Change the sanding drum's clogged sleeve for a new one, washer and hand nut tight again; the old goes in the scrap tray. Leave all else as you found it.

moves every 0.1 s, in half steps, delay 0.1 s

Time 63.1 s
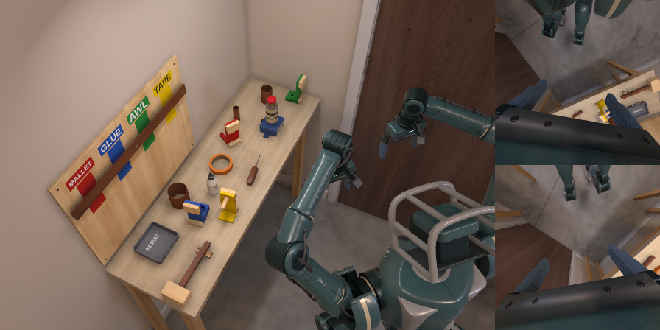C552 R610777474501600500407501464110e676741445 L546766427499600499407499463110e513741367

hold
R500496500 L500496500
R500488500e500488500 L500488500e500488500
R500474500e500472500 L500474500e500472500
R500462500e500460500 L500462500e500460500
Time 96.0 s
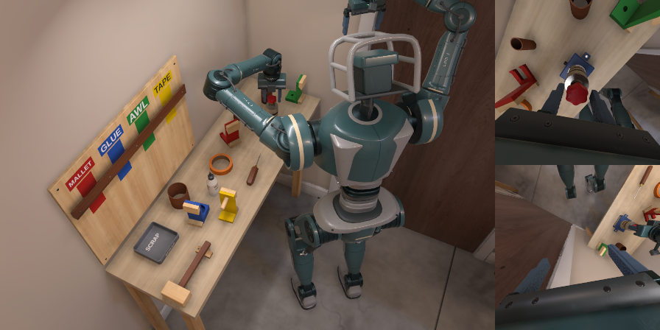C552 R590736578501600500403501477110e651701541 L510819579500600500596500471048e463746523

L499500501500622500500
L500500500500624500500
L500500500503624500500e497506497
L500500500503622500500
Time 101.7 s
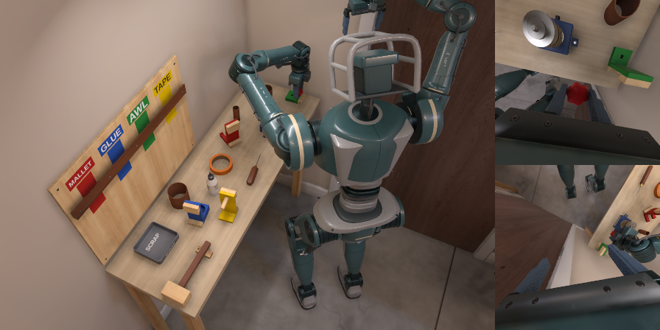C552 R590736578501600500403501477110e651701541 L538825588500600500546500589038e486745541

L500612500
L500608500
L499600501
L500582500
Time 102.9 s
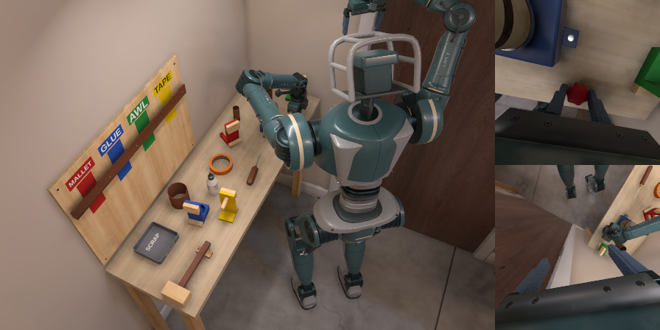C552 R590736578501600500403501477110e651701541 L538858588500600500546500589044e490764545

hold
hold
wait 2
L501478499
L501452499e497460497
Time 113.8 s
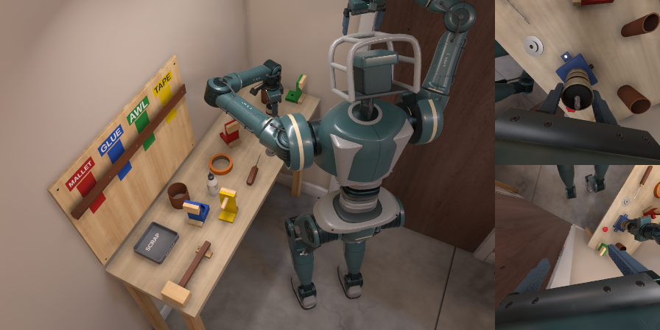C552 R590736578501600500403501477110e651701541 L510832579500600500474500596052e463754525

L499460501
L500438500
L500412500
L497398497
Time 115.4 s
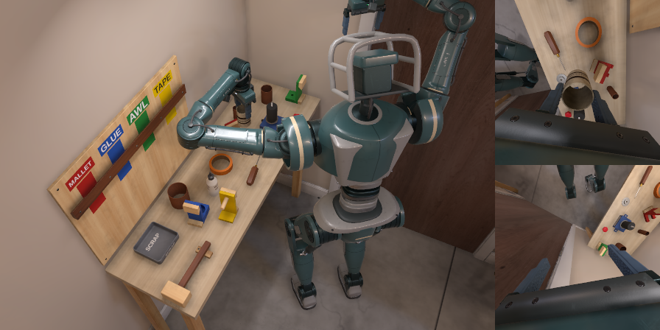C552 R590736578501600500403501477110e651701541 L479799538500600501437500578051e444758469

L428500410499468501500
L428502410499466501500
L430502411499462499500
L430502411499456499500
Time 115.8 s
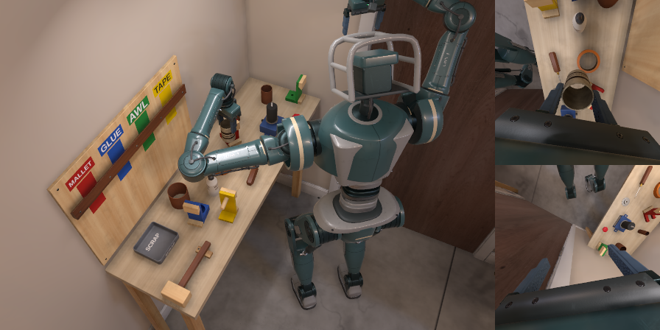C552 R590736578501600500403501477110e651701541 L464799519500600501421500561051e448772448

L428502410499452501500e543532415
L428502410499450501500e547506413
L428500410497450500500e549488417
L428500410497450500500e551476424
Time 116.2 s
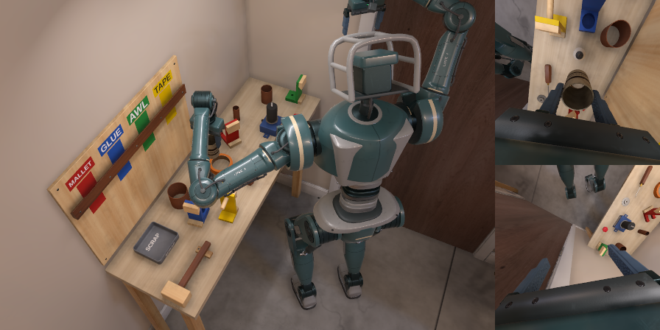C552 R590736578501600500403501477110e651701541 L450799500501600501405500530051e458775430

L428500410499452501500e553464427
L430500411499456501500e552452434
L430498411499460501500e547444448
L430498414500464500500e544432461
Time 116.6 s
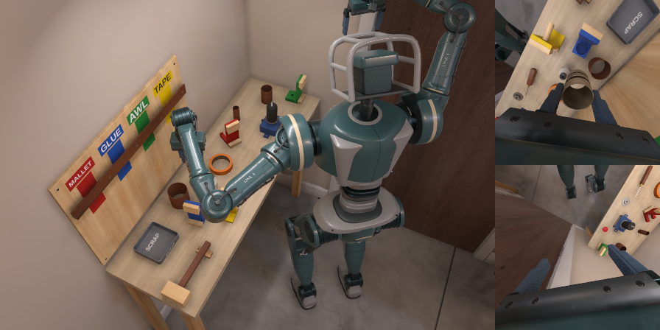C552 R590737578501600500403501477110e651701541 L435800481501600500400501497051e469766417

L428500412501466501500e543424468
L430500411499466501500e532442480
L430498411499466501500
L431500412500466500500
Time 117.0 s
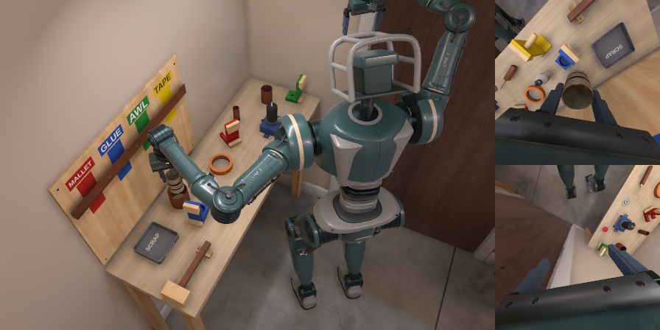C552 R590736578501600500403501477110e651701541 L420799463500600500404500472052e475755412

L430504411500464500500
L431508412499466501500
L436524416499466501500e486514509
L443546429500468500500
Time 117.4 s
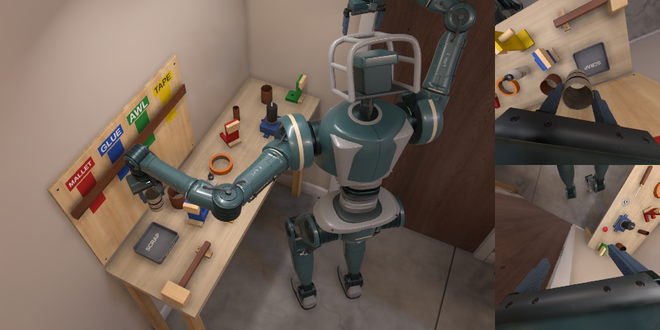C552 R590736578501600500403501477110e651701541 L406800444500600500414500448052e473754414

L463578455500480500500
L482602481
L496612499
L499606501e497540500
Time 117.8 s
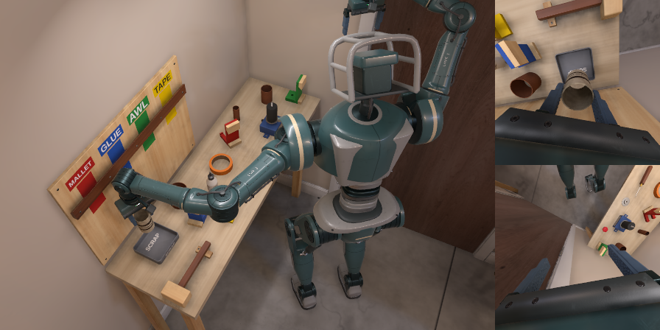C552 R590736578501600500403501477110e651701541 L399817435500600500421500438051e471760415

L500586503e494534500
L500564503e496526504
L500534503
hold
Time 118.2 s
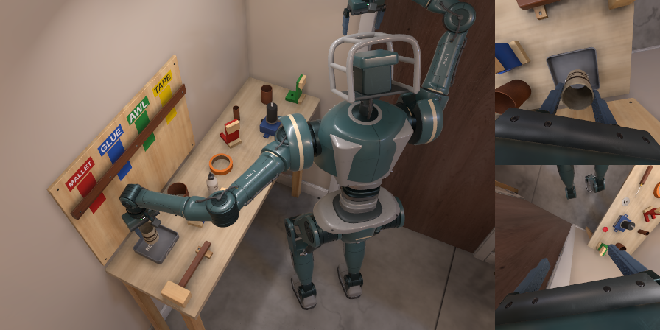C552 R590736578501600500403501477110e651701541 L399834435500600500421500439051e470766416

hold
hold
L506518505
L509538508
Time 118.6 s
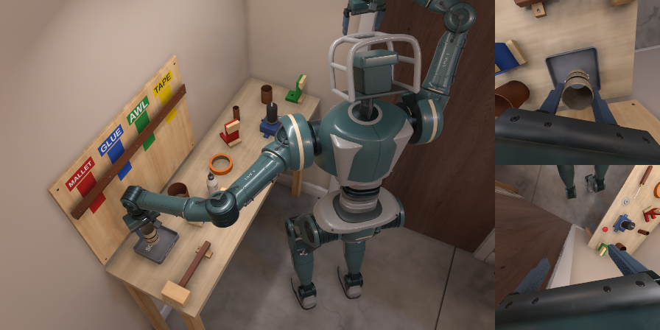C552 R590736578501600500403501477110e651701541 L399836436500600500421500439051e470766415

L507548507
L503546503
L500534500
L500522500
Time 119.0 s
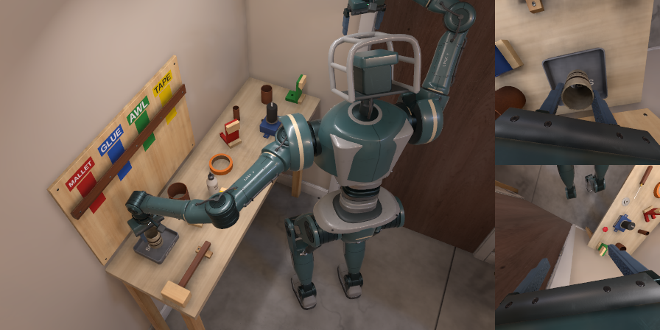C552 R590736578501600500403501477110e651701541 L400845437500600500421500439051e470769416

L500510500
hold
hold
L500502497500500500513
hold
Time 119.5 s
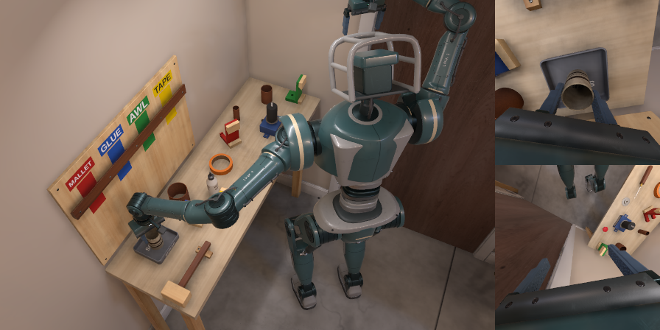C552 R590736578501600500403501477110e651701541 L400846437500600500421500439051e469770416

hold
hold
hold
hold
L500478500500500500510e504496496
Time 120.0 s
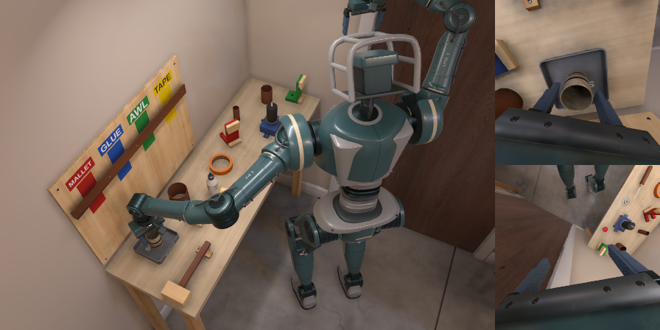C552 R590736578501600500403501477110e651701541 L400846437500600500421500439065e469770416

L500452500e507490493
L501422501e508476491
L501404501e509466490
L505394507e508462494
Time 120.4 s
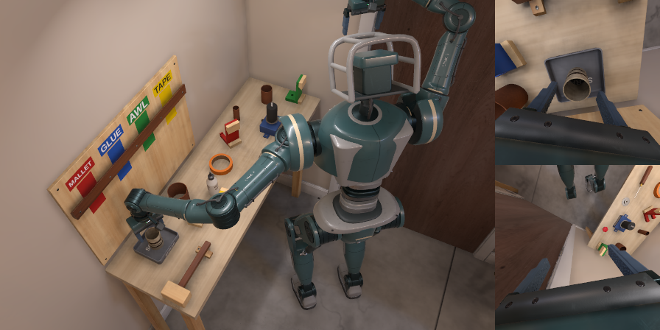C552 R590736578501600500403501477110e651700541 L400834437500600500421500439075e471765415

L512398519e508464494
L527422547500510500500e508472494
L543452575500520500500e507480495
L552478594500522500500e506490497
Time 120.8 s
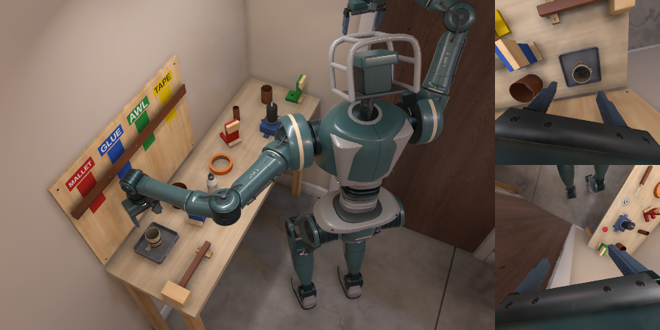C552 R590736578501600500403501477110e651701541 L404816443499600500418499442075e473759413

L554492598501522499500e499498501
L555500597501526499500e490500507
L555502597501530499500e481504515
L557500598500536500500
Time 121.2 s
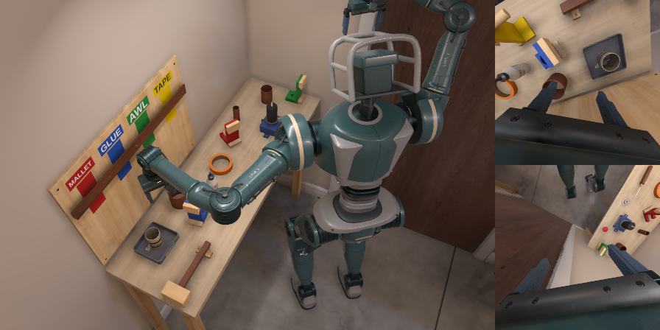C552 R590736578501600500403501477110e651700541 L416814464500600500409500458075e472759414

L557500601500540500500
L557500598500542500500
L554500598501544499500e459508541
L555500597501544499500e457510547
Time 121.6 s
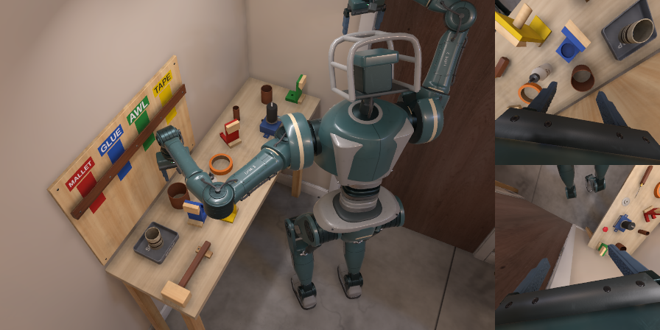C552 R590737578501600500403501477110e651700541 L427814484499600500401499486075e465759421

L555500597500542500500e454512553
L555500597500540500500
L555500597500540500500
L555500597501540499500
